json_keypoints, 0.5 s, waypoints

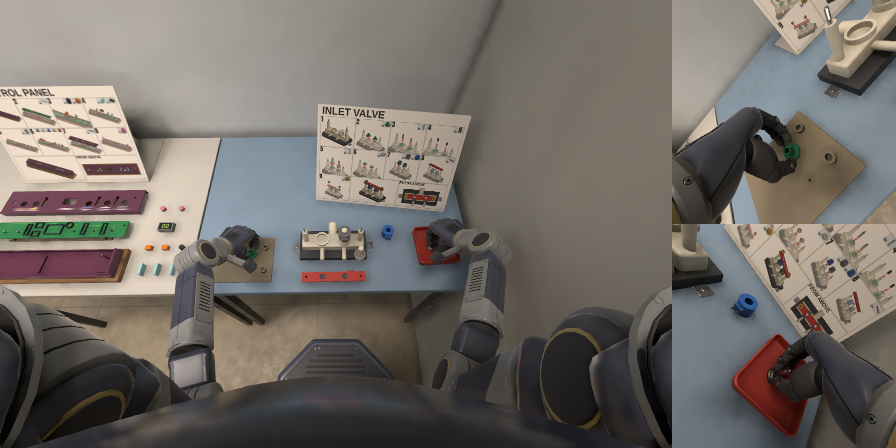R 450 -294 28, 1 -3 -100, 95 30 0, 6, tips 16 34 125, 24 55 126, 7 54 125, -10 43 56, -22 41 51. L 425 252 30, 0 0 -100, -96 28 0, 27, tips 15 -26 124, 23 -68 126, 6 -68 125, -10 -40 66, -21 -40 60. Base. Head 0 62. Camera 97 0 817, 47 0 -88, 0 -100 0
{"right": {"points": [448.2, -291.1, 147.6, 437.4, -298.1, 27.6, 462.2, -290.3, 27.7], "thumb": [15.7, 33.5, 124.6], "index": [23.9, 55.2, 125.5], "middle": [6.5, 53.8, 125.2], "ring": [-10.0, 42.7, 56.5], "little": [-21.6, 41.5, 51.5]}, "left": {"points": [425.0, 251.9, 150.1, 402.2, 258.7, 30.1, 447.0, 245.8, 30.0], "thumb": [15.1, -25.9, 124.0], "index": [23.4, -67.5, 125.5], "middle": [6.3, -67.6, 125.5], "ring": [-10.0, -40.2, 66.1], "little": [-21.5, -39.5, 59.5]}, "base": [0.0, 0.0, 0.000], "head": [0.000, 1.081]}

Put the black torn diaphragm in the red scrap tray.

{"right": {"points": [447.9, -291.3, 147.6, 435.4, -298.8, 27.6, 463.5, -290.1, 27.7], "thumb": [15.7, 31.2, 124.7], "index": [24.0, 57.5, 125.6], "middle": [6.7, 56.3, 125.7], "ring": [-10.1, 42.3, 57.4], "little": [-21.3, 42.0, 52.2]}, "left": {"points": [424.8, 252.0, 149.7, 408.4, 257.1, 29.8, 440.5, 247.8, 29.6], "thumb": [15.2, -32.0, 125.0], "index": [23.5, -58.2, 125.6], "middle": [6.3, -58.1, 125.6], "ring": [-10.1, -40.3, 66.0], "little": [-21.1, -39.7, 59.7]}, "base": [-0.1, 0.2, 0.000], "head": [-0.003, 1.080]}
